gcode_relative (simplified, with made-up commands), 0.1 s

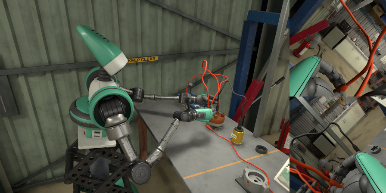R 603 -168 189, 69 69 -20, 71 -71 0, 8, tips 13 33 124, 24 55 125, 7 56 125, -10 43 55, -22 42 50. L 755 -62 162, 49 -87 -9, -87 -49 0, 9, tips 13 -29 125, 23 -53 126, 7 -55 125, -10 -43 56, -22 -42 51. Base. Camera -32 -971 673, 28 88 -39, 95 -32 -3

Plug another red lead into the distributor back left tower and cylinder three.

T1 G91 G1 X0.0 Y0.0 Z0.0 A0.0 B0.0 C0.0 S0.0
T2 G91 G1 X0.5 Y0.5 Z0.1 A0.3 B0.0 C0.2 S0.3
T2 M100 (middle) -0.6 0.6 -1.0
